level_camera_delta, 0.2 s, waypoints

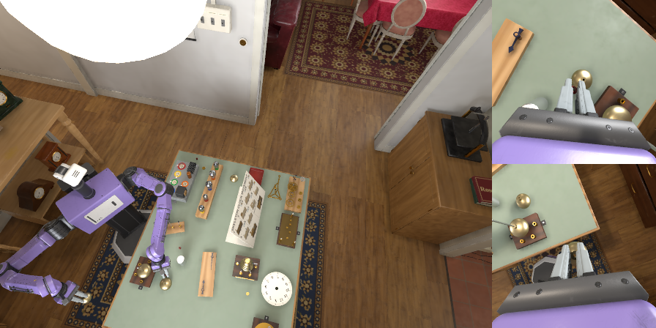R -801 1539 82, 40 89 -19, -43 0 -90, 15. L -425 1658 211, 13 88 -46, -96 0 -27, 12. Base. Camera 1795, 2 86 50, 100 -3 0

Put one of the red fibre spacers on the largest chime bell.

R500500500500500500485 L441459517501497500489
